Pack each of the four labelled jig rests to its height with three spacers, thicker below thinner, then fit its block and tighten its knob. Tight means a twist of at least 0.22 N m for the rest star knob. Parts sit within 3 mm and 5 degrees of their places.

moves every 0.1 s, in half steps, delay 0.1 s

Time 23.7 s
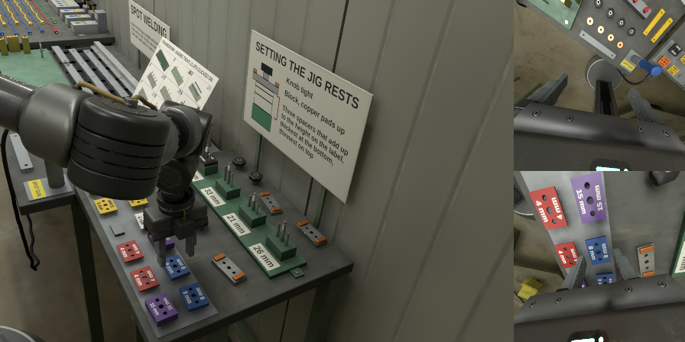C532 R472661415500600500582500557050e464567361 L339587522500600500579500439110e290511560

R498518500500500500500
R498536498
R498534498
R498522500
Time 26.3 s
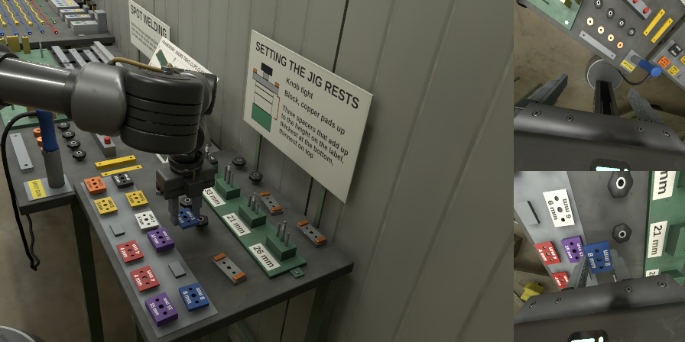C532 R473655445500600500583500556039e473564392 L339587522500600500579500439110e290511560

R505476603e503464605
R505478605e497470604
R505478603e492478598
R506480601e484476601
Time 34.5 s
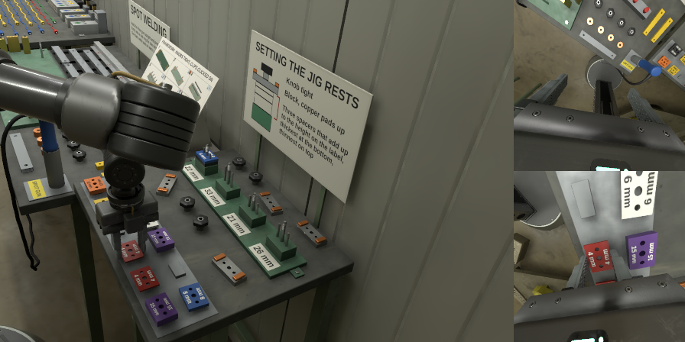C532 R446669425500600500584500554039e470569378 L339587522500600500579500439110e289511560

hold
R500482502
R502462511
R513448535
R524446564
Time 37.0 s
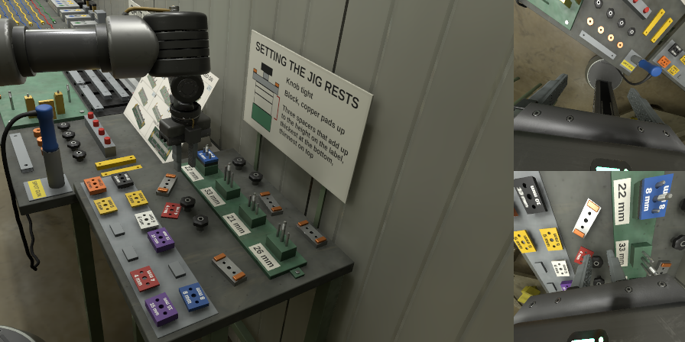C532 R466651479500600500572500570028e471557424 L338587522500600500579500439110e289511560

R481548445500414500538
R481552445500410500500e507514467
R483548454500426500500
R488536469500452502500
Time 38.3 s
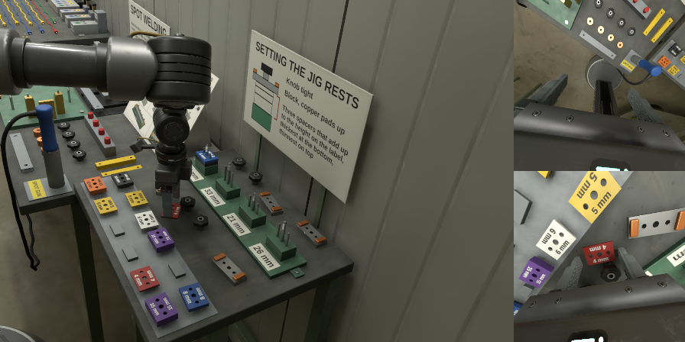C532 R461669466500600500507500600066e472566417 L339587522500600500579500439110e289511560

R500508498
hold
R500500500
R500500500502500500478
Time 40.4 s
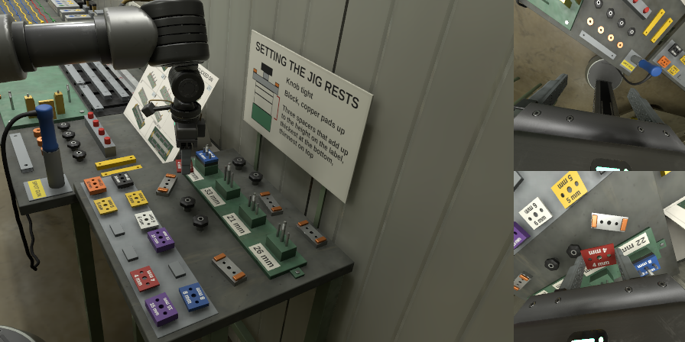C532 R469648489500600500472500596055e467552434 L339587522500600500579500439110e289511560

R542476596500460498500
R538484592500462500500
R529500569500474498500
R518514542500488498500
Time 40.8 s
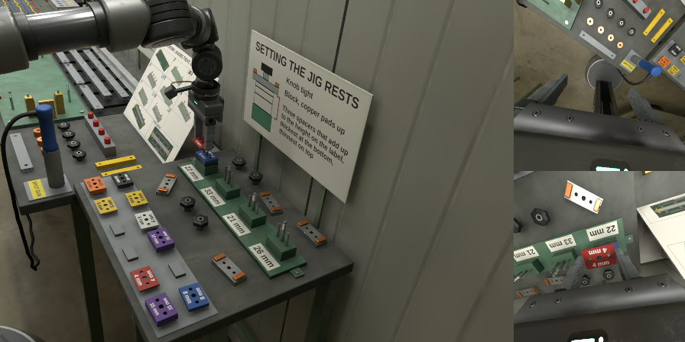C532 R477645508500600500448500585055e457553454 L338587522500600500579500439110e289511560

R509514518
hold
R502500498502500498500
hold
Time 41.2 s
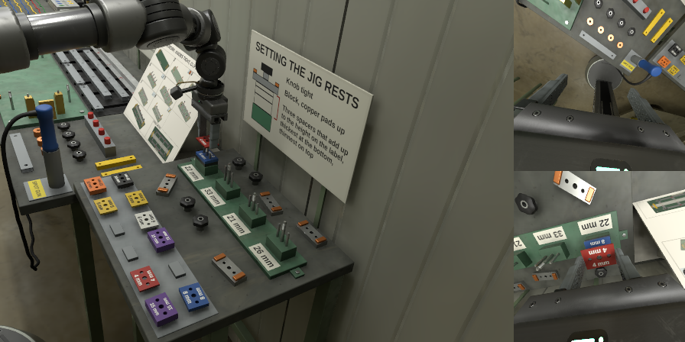C532 R478647511500600500446500584055e456554457 L339587522500600500579500439110e289511560

R500500500500500500500
hold
hold
R498502498
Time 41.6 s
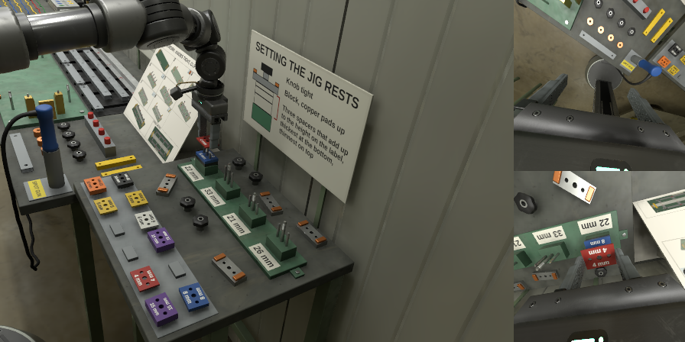C532 R478647511500600500446500584055e456555457 L339587522500600500579500439110e289511560

R498506498
R500512500
R500516500
R500520500
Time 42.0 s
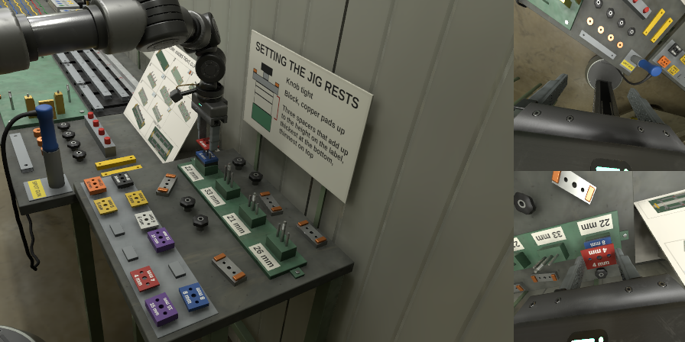C532 R478649511500600500446500584055e456556457 L339587522500600500579500439110e289511560

R500524500
R500526500
R500524500
R500518500
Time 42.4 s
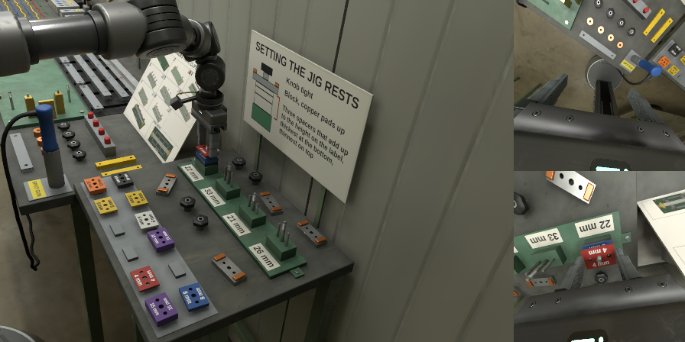C532 R478655511500600500446500584055e455560458 L339587522500600500579500439110e289511560

R500512500
hold
hold
hold
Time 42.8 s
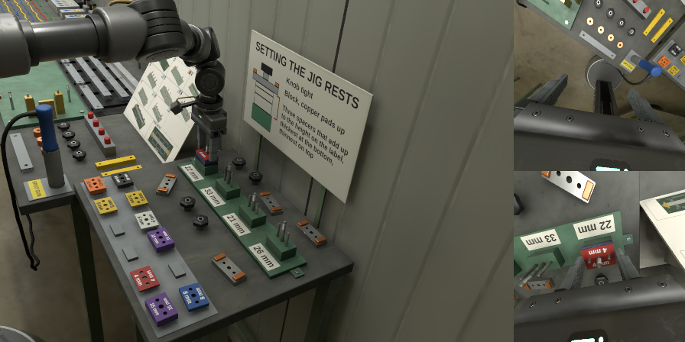C532 R478656511500600500446500584055e455561458 L339587522500600500579500439110e289511560

R500500500500500500514
R500500500500500500511
hold
hold
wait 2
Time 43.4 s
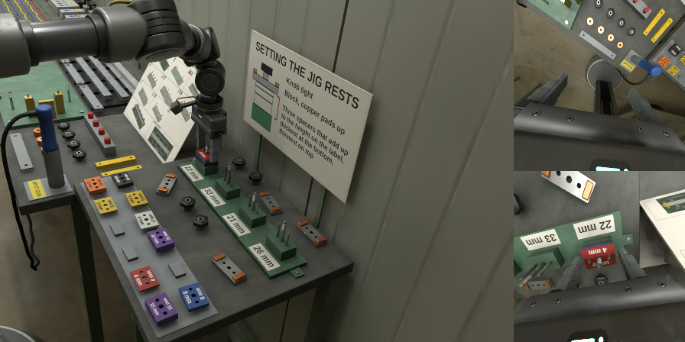C532 R478656511500600500446500584066e455561458 L339587522500600500579500439110e289511560

R498488500
R498470500
R498452489500506500500
R494442470500518500500
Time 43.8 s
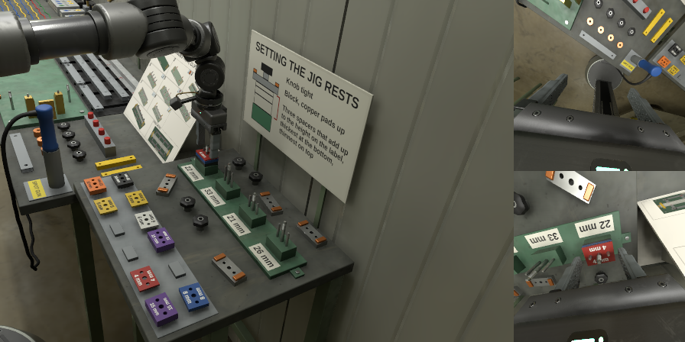C532 R478650510500600500448500585066e456557456 L339587522500600500579500439110e289511560

R487454444500534502484
R482482417500550502500
R480506400500556500500
R478518398500558500500
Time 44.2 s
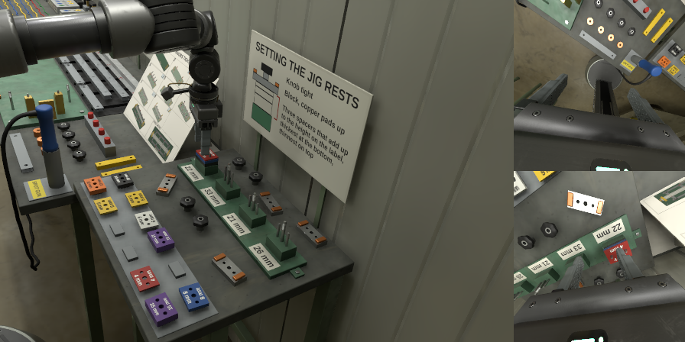C532 R474645494501600500479500598050e466553437 L339587522500600500579500439110e289511560

R478524398500560502500e535516401
R476526397500560502500e525516405
R476524399500560502500e519516406
R476524399500560502500
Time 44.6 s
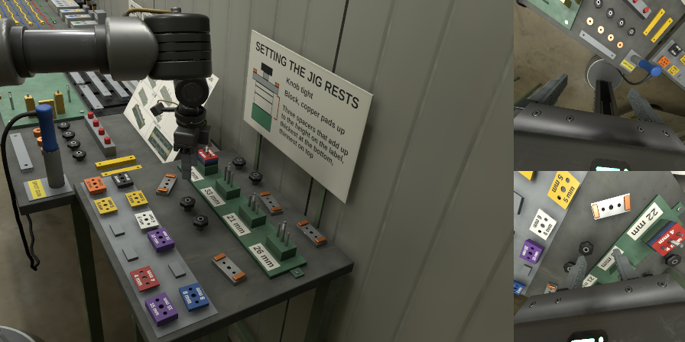C532 R469651471501600500524499597050e473557415 L338587522500600500579500439110e289511560

R477522401500558502500
R478526400498558502500
R478524398498560502500
R478524400500560500500
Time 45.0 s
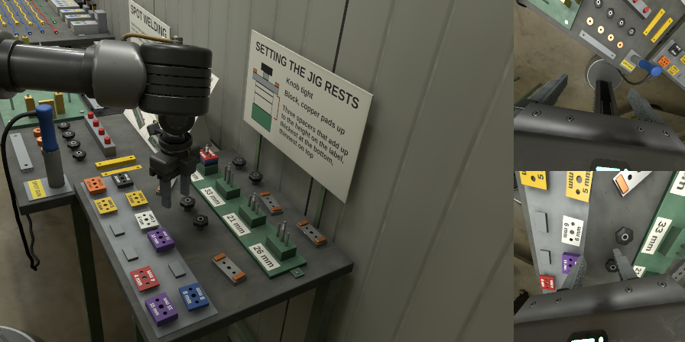C532 R464656449500600500565500576050e473562395 L339587522500600500579500439110e290511560

R479520414500550500500
R485514436500536502500
R491508463500522502500
R497504487
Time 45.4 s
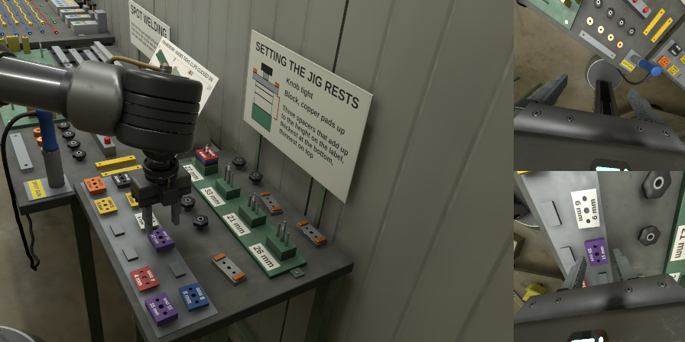C532 R461659434500600501584500553050e471565380 L339587522500600500579500439110e290511560

hold
hold
hold
R500520500
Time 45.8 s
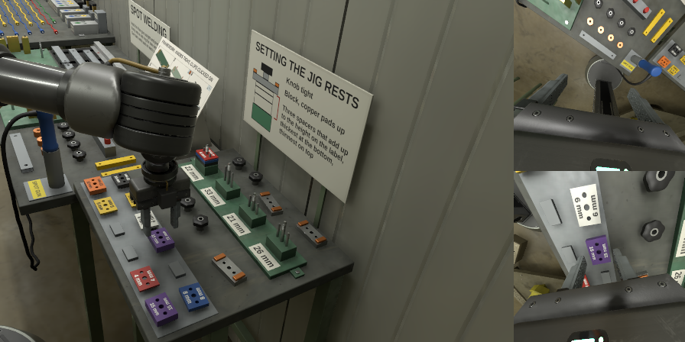C532 R461659434500600500584500554050e471565380 L339587522500600500579500439110e290511560

R500542500e503512517
R500540500
R500524500
R498512498
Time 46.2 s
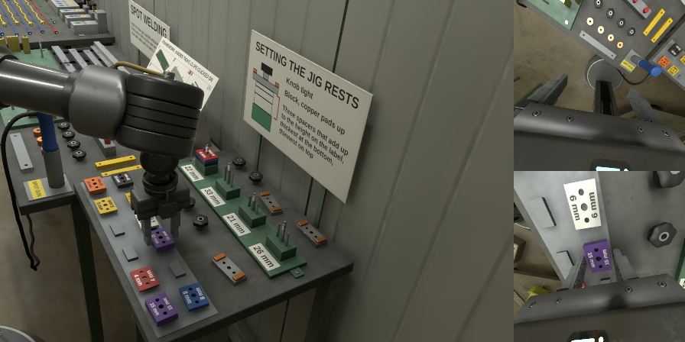C532 R461667434500600500584500554050e471567383 L339587522500600500579500439110e289511560

hold
hold
R500500500500500500478
hold
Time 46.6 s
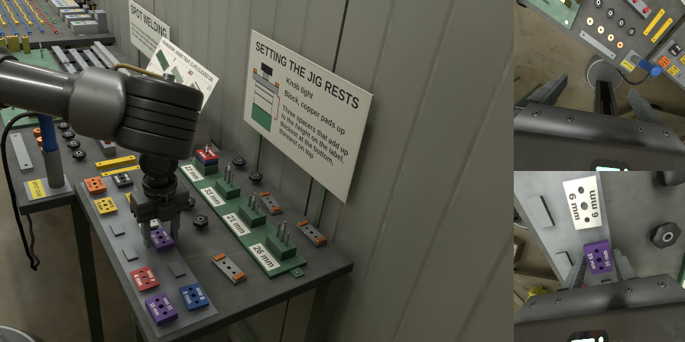C532 R461667434500600500584500554050e471567382 L339587522500600500579500439110e289511560

hold
hold
hold
hold
R501484504
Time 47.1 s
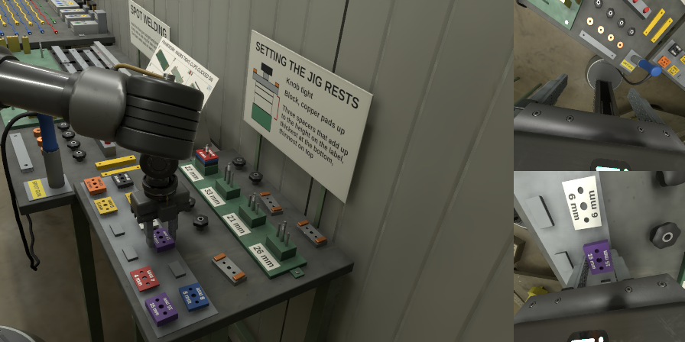C532 R461667434500600500584500554040e471567382 L339587522500600500579500439110e289511560

R506466511
R520452533
R534444554
R543448568
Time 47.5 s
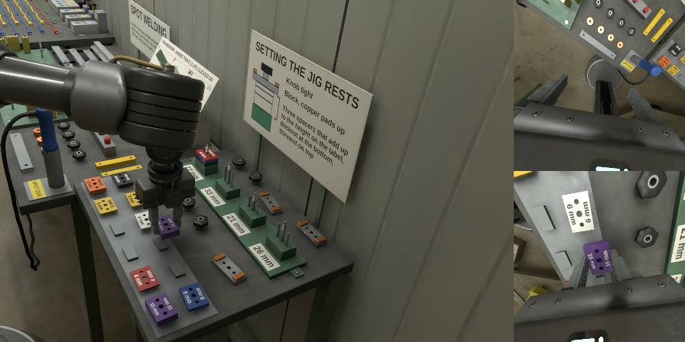C532 R465658441500600500584500554039e472563386 L339587522500600500579500439110e289511560

R548456575
R548462577e506472569
R548464577e503462574
R550462576e499462577
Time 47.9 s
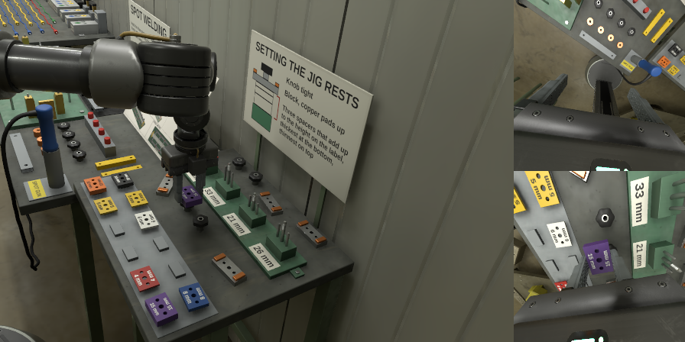C532 R476649457499600500584501554039e473557401 L339587522500600500579500439110e290510560

R550462576e494472578
R550464577500500498500e490478580
R550466577
R548476575
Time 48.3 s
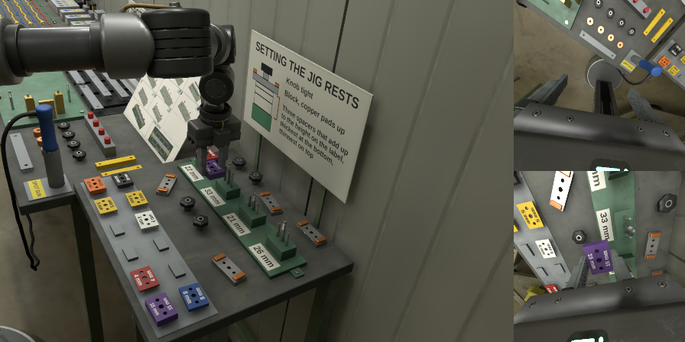C532 R487641474499600500584500554039e471552419 L339587522500600500579500439110e289511560

R543490570
R529510547
R516524522
R507518506
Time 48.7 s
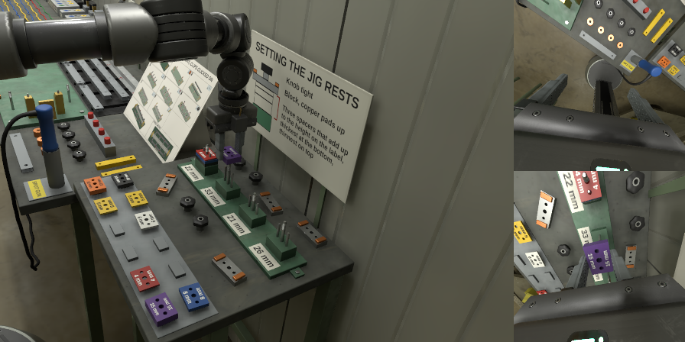C532 R494642485500600500584500554039e468554433 L339587522500600500579500439110e290511560

hold
hold
R498500500
hold
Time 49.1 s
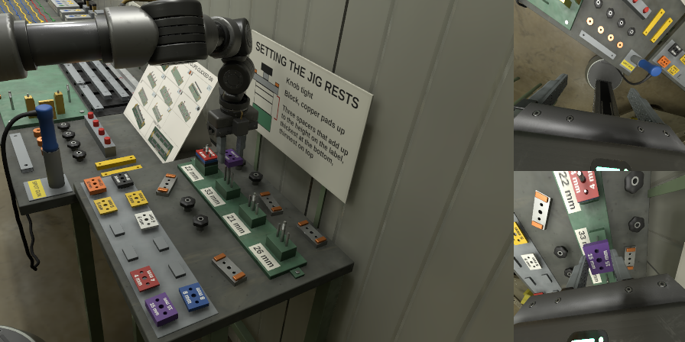C532 R494643485500600500584500554039e468554433 L339587522500600500579500439110e290511560

hold
R500502498
R501506496
R500512498
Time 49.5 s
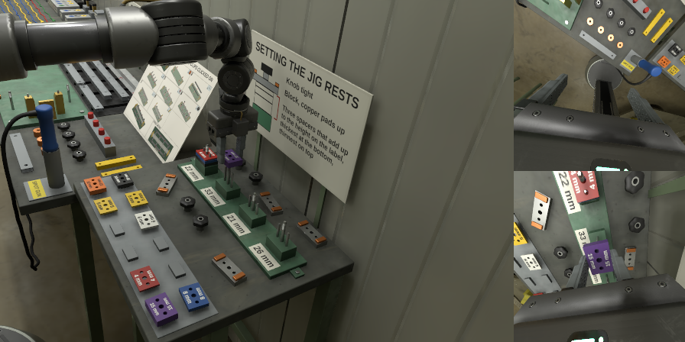C532 R494644485500600500584500554039e468555433 L339587522500600500579500439110e289511560

R500516500
R500522500
R500526500
R500528500
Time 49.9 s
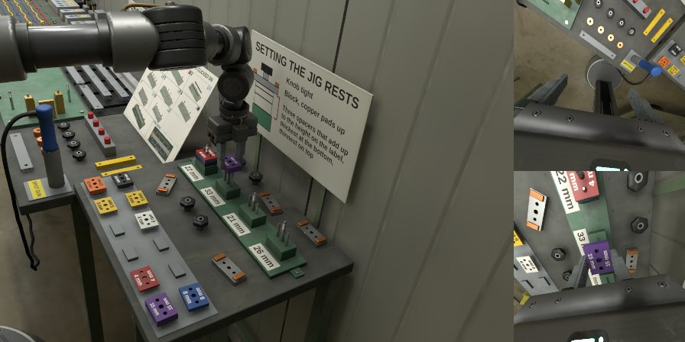C532 R494649485500600500584500554039e468558434 L339587522500600500579500439110e289511560

R500528500
R498528500
R498528500
R500528500
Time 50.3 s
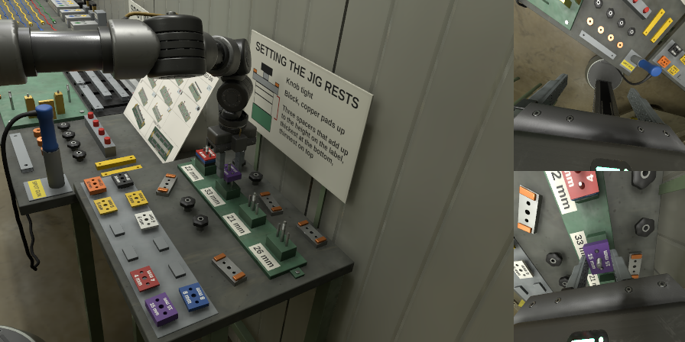C532 R494655485500600500584500554039e468562435 L339587522500600500579500439110e289511560

R500526500
R500520500
R500512500
hold
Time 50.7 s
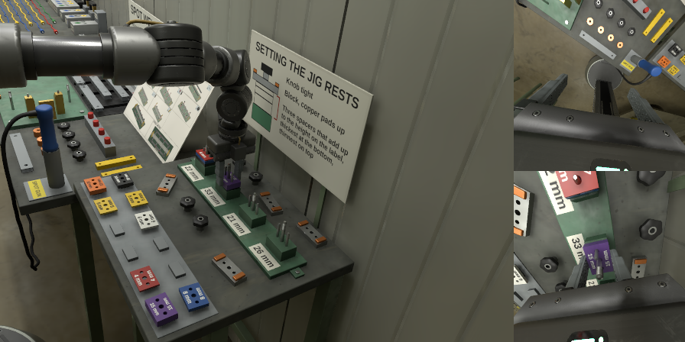C532 R494660485500600500584500554039e467565436 L339587522500600500579500439110e289511560

hold
R498500500500500500514
R498500500500500500511
hold
hold
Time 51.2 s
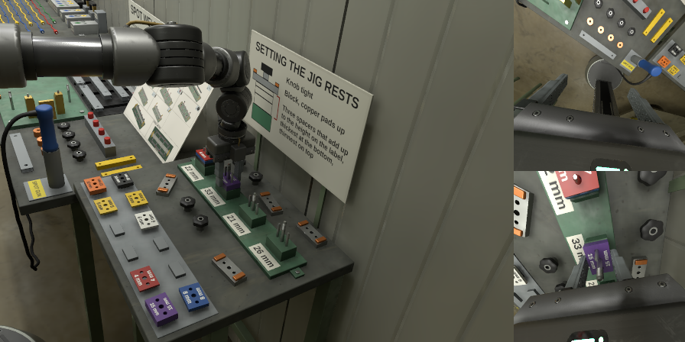C532 R494660485500600500584500554053e467565436 L339587522500600500579500439110e289511560

R500496500
R500478500
R500454500
R500424500e502446490
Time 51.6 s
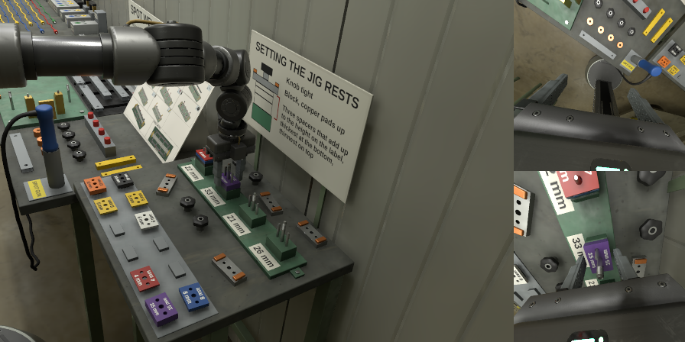C532 R494657485500600500584500554050e468562435 L339587522500600500579500439110e290511560

R496404499
R478412500
R457442501e499452484
R428482504e500472488
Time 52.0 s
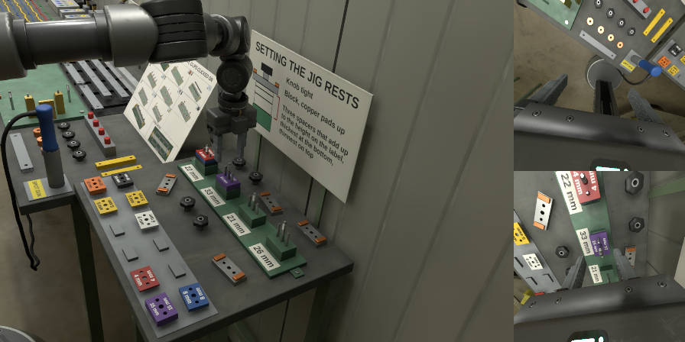C532 R490639485500600501584499554050e468549431 L338587522500600500579500439110e289511560

R405514505e502494492
R397534505
R395542505
R395544505
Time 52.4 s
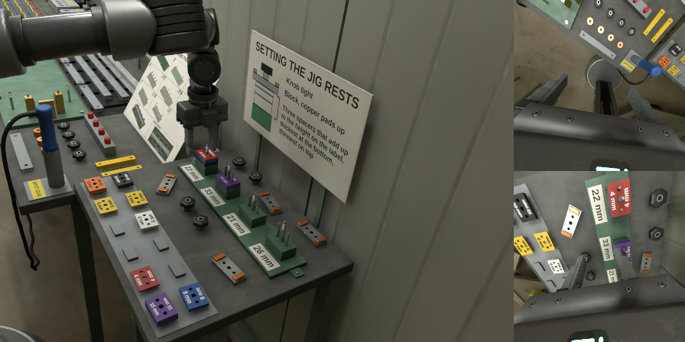C532 R470642486501600500584499554050e469551430 L339587522500600500579500439110e289511560

R397542505
R397542504
R397542505
R399542506e482528549
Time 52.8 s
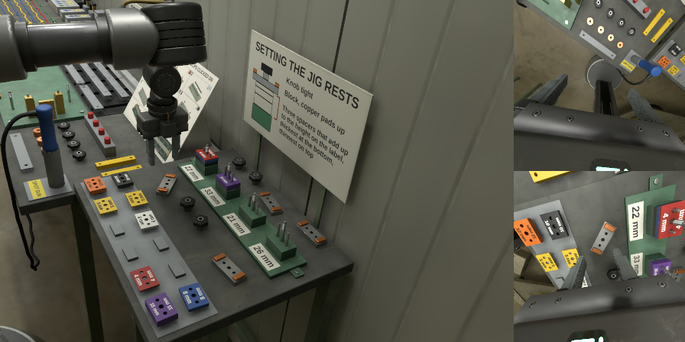C532 R447652487500600500584499554050e467558437 L339587522500600500579500439110e289511560

R401540504e479526553
R422530502
R447522501
R473512501
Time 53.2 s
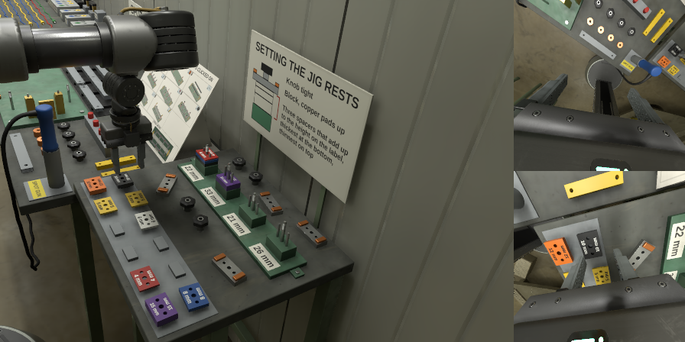C532 R428659488500600500584500554050e462563447 L338587522500600500579500439110e289511560

hold
hold
hold
R500518502
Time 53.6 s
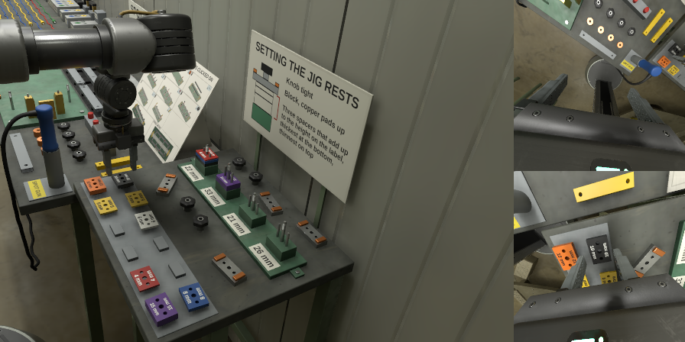C532 R426661488500600500584500554050e462564448 L339587522500600500579500439110e289511560

R500536502
R500536500
R502524500
R500512500
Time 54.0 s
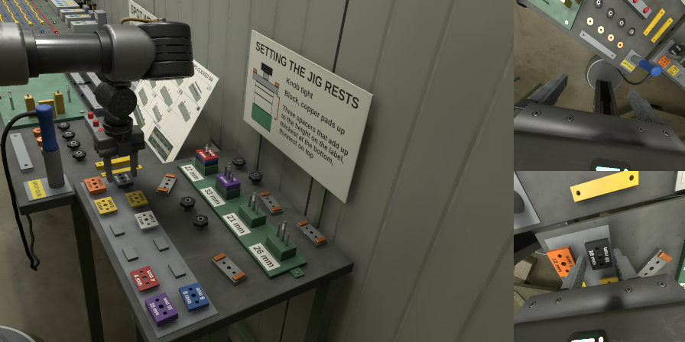C532 R426667489500600500584500554050e461569448 L339587522500600500579500439110e289511560

hold
hold
R500498500500500500477
hold
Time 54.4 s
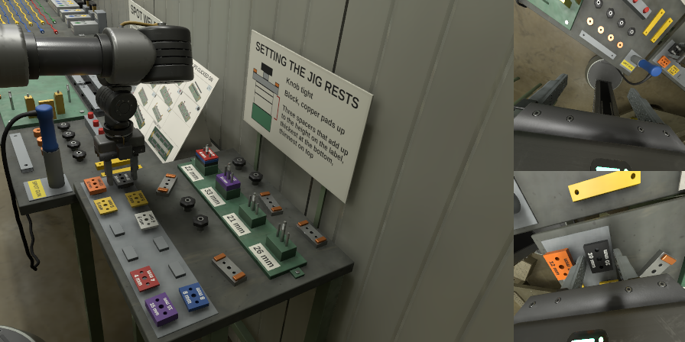C532 R426668488500600500584500554050e461569448 L338587522500600500579500439110e289511560

hold
R500500500
hold
hold
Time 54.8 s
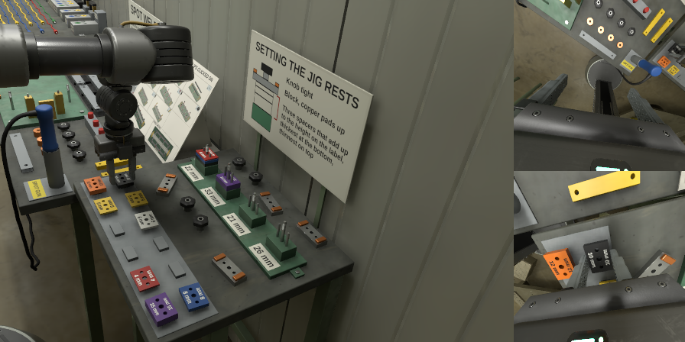C532 R426668489500600500584500554039e461569448 L339587522500600500579500439110e289511560

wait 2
R502482500
R510462500
R535446497
R564440495e520448463 Le500500498
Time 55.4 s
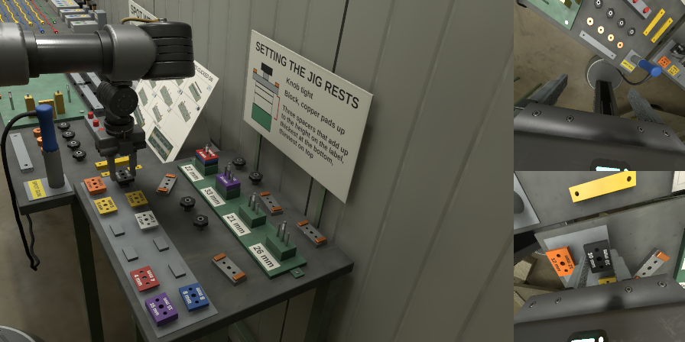C532 R428662489500600500584500554039e463564445 L339587522500600500579500439110e289511560

R585448495
R595460495
R599468496
R599472496
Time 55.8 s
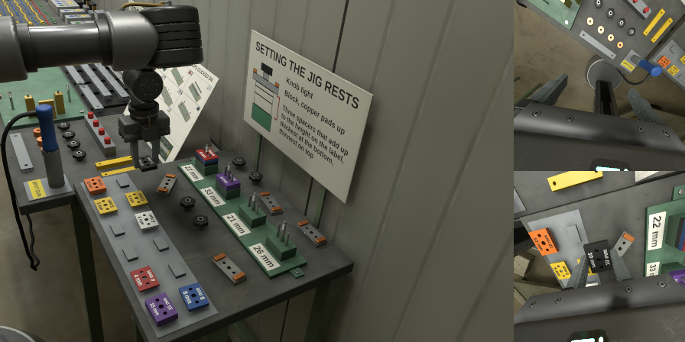C532 R447652487499600500584500554039e467556435 L339587522500600500579500439110e289511560

R599472496
R597472495e504478482
R599470496e500474492
R601472494e498480498
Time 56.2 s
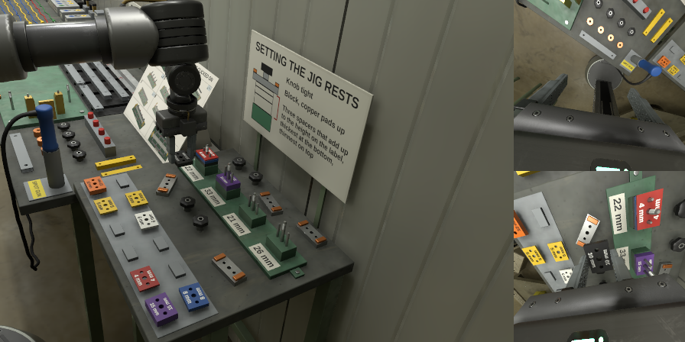C532 R469646487499600500584501554039e469552431 L339587522500600500579500439110e289511560

R599478494e496490507
R595484495e494498517
R570500498
R539514498
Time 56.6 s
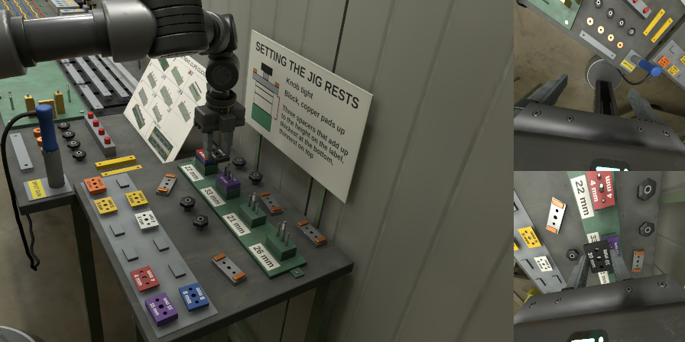C532 R492642485499600500584501554039e468551433 L339587522500600500579500439110e289511560

R516514499
hold
hold
hold
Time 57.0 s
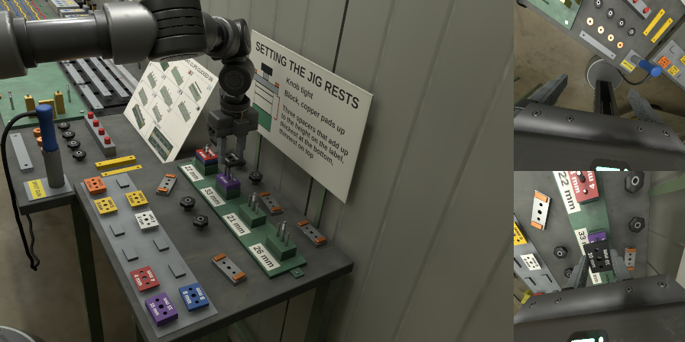C532 R494644485500600500584500554039e467552434 L339587522500600500579500439110e289511560

R500498500
hold
R500502498
R500506498
R498508498
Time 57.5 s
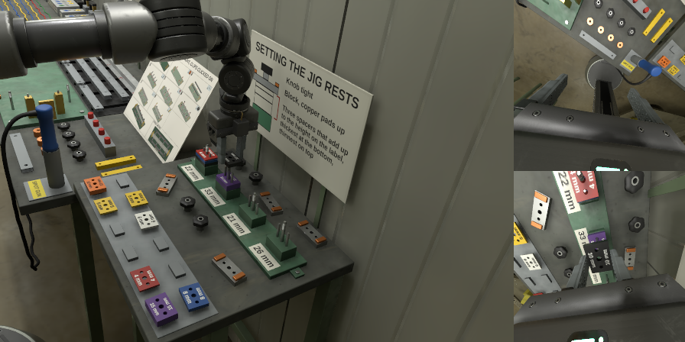C532 R494644485500600500584500554039e468553434 L339587522500600500579500439110e289511560

R498512500
R500518500
R500524500
R500526500
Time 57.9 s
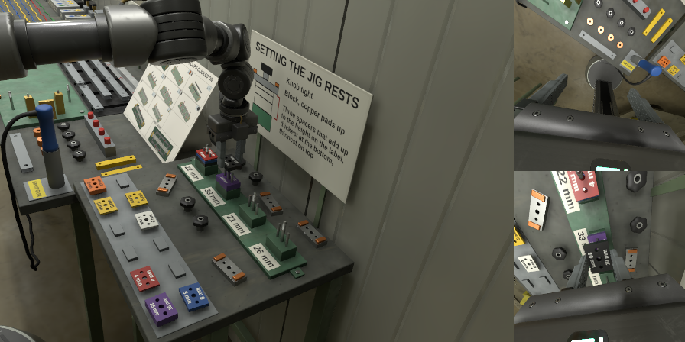C532 R494647485500600500584500554039e468555434 L339587522500600500579500439110e289511560

R500526500
R498528500
R498528500
R500522500
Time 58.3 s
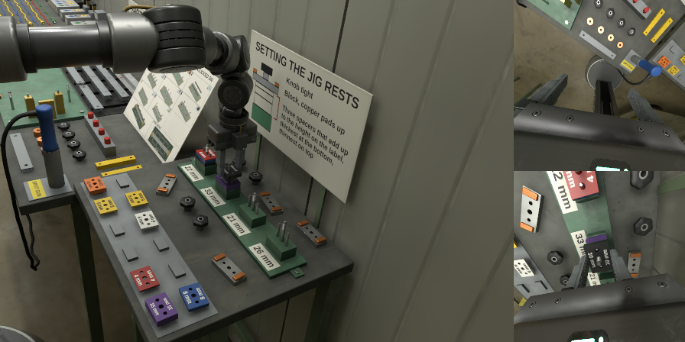C532 R494654485500600500584500554039e468559435 L339587522500600500579500439110e289511560

R500514500
R500506500
R500502500
hold
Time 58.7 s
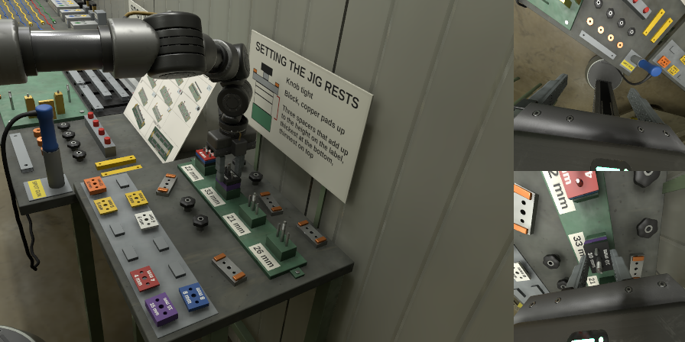C532 R494657485500600500584500554039e467561436 L339587522500600500579500439110e289511560

hold
R500500500500500500514
R500500500500500500511
hold
hold
